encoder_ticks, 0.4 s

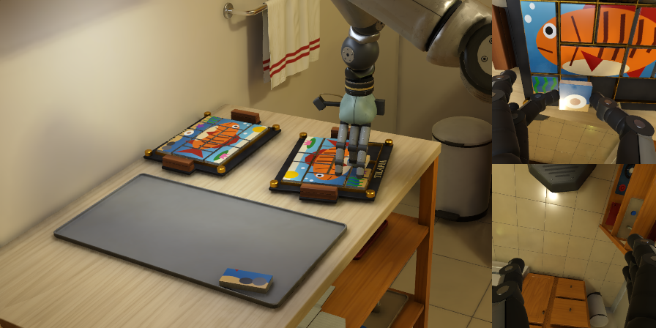R joints 129 0 -110 107 -59 32 110, 405 72 1056, 0 0 -100, 0 100 0, 126, tips 0 -75 145, 23 74 147, 0 74 147, -23 74 147. L joints -30 122 -1 110 -50 15 -60, 414 498 913, -3 1 -100, 100 -6 -3, 36, tips 0 29 145, 23 -78 145, 0 -25 146, -23 -81 144. Torso joints 738. Base. Camera -1029 273 1632, 85 28 -45, 29 -96 -6
3520,2044,798,3269,1381,2409,3295,126,0,-75,145,23,74,147,0,74,147,-23,74,147,1704,3433,2041,3298,1475,2219,1364,36,0,29,145,23,-78,145,0,-25,146,-23,-81,144,738,0,0,2048

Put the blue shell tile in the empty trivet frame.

3521,2044,799,3270,1380,2409,3296,126,0,-75,145,23,74,147,0,74,147,-23,74,147,1575,3478,2134,3220,1513,2245,1409,21,0,21,143,23,-78,145,0,-13,143,-23,-81,144,738,0,0,2048
